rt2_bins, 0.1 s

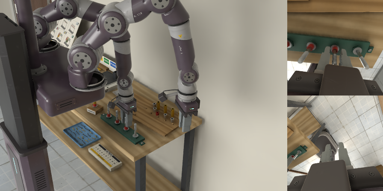R 319 -420 979, 0 1 -100, -34 -94 0, 20. L 299 -66 807, 0 0 -100, -1 -100 0, 27. Base. Camera -435 -1180 1749, 51 69 -52, 80 -60 0

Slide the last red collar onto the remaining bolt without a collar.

0 128 128 128 128 128 128 201 139 129 132 128 128 138 182 128 128 128
